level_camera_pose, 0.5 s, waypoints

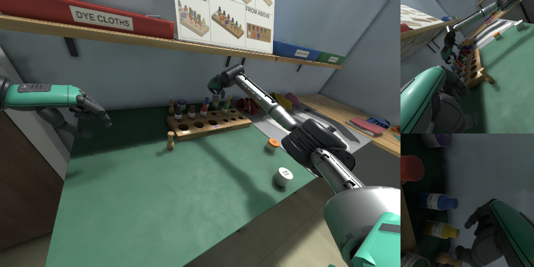R 145 269 684, 45 71 54, -77 1 63, 21, tips 15 22 124, 15 72 125, 6 44 74, -10 40 66, -22 39 60. L -219 241 265, 36 90 24, -75 43 -50, 21, tips 15 -22 124, 15 -71 125, 6 -44 75, -10 -40 66, -22 -39 59. Base. Head -28 20. Camera 1107, 11 62 77, 99 -17 0
R536567421545571554423501563021t500500500i500500500m500500500r500500500l500500500 L445560316536590524425543450021t500500500i500500500m500500500r500500500l500500500 B500500500 E500500

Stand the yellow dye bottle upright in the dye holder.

R536568422545571555423501563021 Lt500499500
